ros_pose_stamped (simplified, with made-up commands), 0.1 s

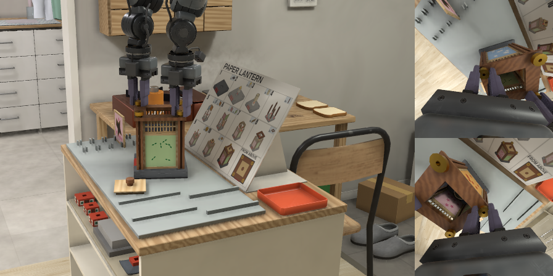R 411 -31 956, 0 0 -100, 68 -73 0, 22. L 345 109 957, 0 -1 -100, 68 -73 0, 22. Base. Camera -182 -1397 1362, 42 85 -31, 90 -44 2
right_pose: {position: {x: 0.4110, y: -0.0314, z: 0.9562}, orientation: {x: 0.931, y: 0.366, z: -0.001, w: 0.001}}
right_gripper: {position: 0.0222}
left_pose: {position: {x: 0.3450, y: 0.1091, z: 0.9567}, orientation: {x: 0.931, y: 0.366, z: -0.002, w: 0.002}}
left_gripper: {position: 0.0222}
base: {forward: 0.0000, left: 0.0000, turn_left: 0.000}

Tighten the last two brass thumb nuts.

right_pose: {position: {x: 0.4116, y: -0.0322, z: 0.9562}, orientation: {x: 0.993, y: 0.121, z: -0.001, w: 0.001}}
right_gripper: {position: 0.0003}
left_pose: {position: {x: 0.3451, y: 0.1091, z: 0.9557}, orientation: {x: 0.993, y: 0.121, z: 0.002, w: 0.001}}
left_gripper: {position: 0.0002}
base: {forward: 0.0000, left: 0.0001, turn_left: 0.000}
